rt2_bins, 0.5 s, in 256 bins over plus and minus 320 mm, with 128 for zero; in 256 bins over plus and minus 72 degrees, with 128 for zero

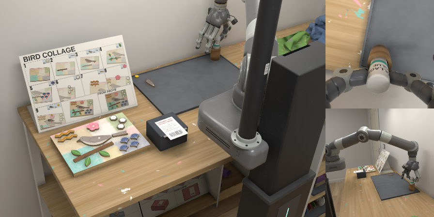R 680 -399 101, 0 0 -100, -11 99 0, 26, tips 0 -28 158, 30 95 176, 0 22 160, -30 94 176. Base. Camera -720 960 1136, 64 -48 -60, -58 -81 3

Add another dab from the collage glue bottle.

0 128 128 126 128 128 128 236 128 127 129 128 128 128 128 130 129 128 128 128 128 128 128
